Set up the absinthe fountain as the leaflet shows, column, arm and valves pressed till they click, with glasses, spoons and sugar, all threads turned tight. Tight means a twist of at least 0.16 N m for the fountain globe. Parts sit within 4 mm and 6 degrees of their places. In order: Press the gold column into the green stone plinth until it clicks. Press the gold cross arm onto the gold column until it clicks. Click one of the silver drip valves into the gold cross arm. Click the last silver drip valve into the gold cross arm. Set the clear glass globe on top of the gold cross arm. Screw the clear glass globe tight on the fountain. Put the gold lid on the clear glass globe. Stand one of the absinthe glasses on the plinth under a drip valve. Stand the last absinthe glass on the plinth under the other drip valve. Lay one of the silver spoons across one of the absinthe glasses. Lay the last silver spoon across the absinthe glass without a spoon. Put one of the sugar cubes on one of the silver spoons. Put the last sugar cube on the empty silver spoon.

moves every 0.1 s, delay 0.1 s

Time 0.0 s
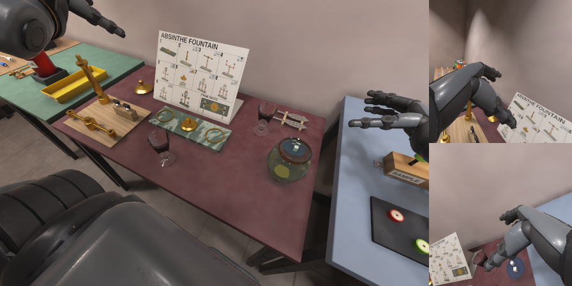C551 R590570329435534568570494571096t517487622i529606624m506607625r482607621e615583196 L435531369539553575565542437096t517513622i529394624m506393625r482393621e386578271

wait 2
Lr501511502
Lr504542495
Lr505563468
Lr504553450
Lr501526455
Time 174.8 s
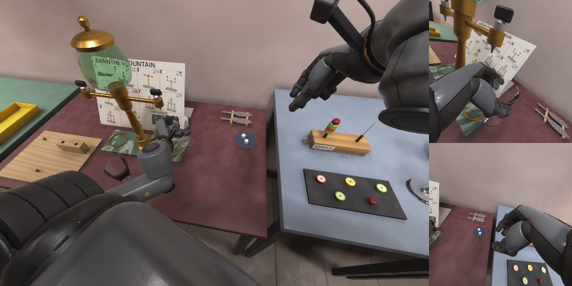C551 R542555321472595513546502589024t517526624i525567625m506567625r487541567e615537241 L466614360551556566577504437053t517491624i527419625m506423625r486457557e395595257

L470507499497499499500e500490472
L483505500e506501481
L493502500e504502491
Le502501498
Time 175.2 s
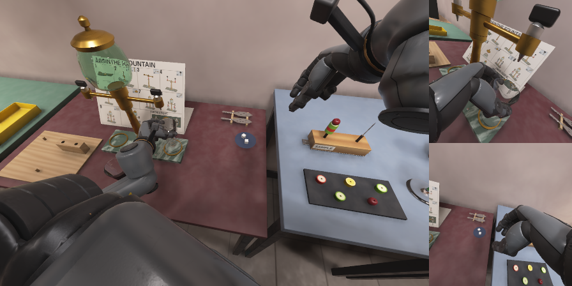C551 R542555321472595513546502589024t517526624i525567625m506567625r487541567e615537241 L454617359550558564578501438053t517491624i527419625m506423625r486457557e394589245

L500500500
hold
hold
hold
L500501500500500501500
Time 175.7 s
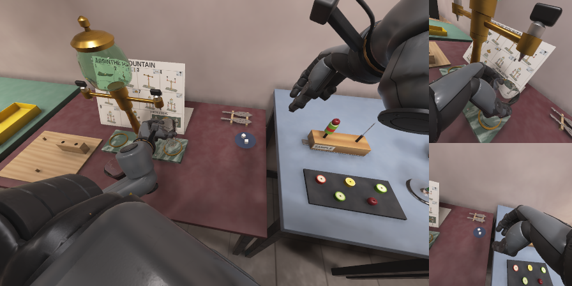C551 R542555321472595513546502589024t517526624i525567625m506567625r487541567e615537241 L454617359550558564578501438053t517491624i527419625m506423625r486457557e394590244

L500503500499500502500
L500504501
L500504501499501501500
L500504500
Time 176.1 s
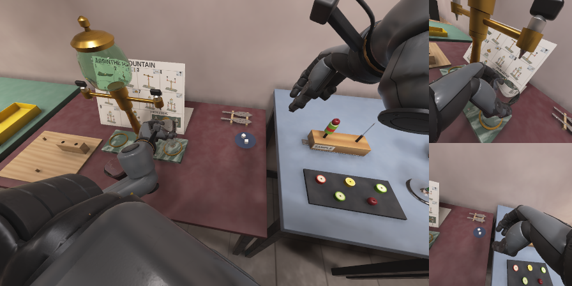C551 R542555321472595513546502589024t517526624i525567625m506567625r487541567e615537241 L454619360549560564578502438053t517491624i527419625m506423625r486457557e394590245

L500504500500500501500
L500504500
L500504499
L500503499
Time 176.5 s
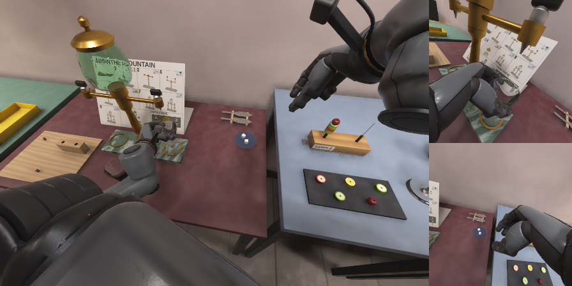C551 R542555321472595513546502589024t517526624i525567625m506567625r487541567e615537241 L454621360549560563578503438053t517491624i527419625m506423625r486457557e394591245

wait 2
L500500500t501488499i500506499m500507498
Lt500496500i500502500m500502500
Lt500501500i500499500m500499500
Lt500501500i500498500
Lt500502500i500498500m500498500
Lt500502500i500498500m500498500
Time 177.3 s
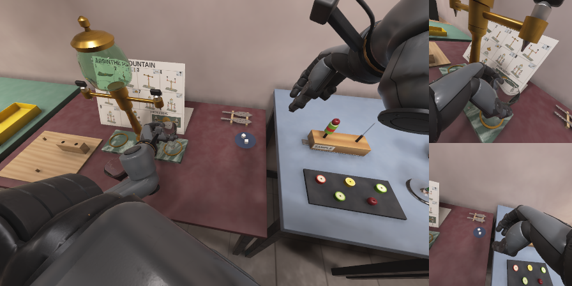C551 R542555321472595513546502589024t517526624i525567625m506567625r487541567e615537241 L454621360549560563578503438057t517493624i527418625m506421625r486457557e395591245

Lt500505500i501494500m500493500r500501502
Lt500510500i501488500m500485500r500501505
Lt500507500i501490500m500487500r500501505
Lt500503500i500495500r500501505
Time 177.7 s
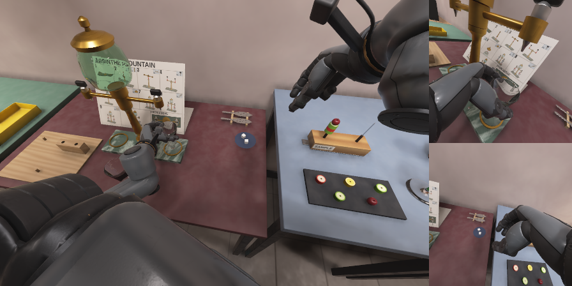C551 R542555321472595513546502589024t517526624i525567625m506567625r487541567e615537241 L454621360549560563578503438069t517498624i527411625m506414625r487458558e395591245

L499499499r500501505
L495496494r500501505
L491492488t500502500i500497500m500497500e496486485
L487489483e498483475
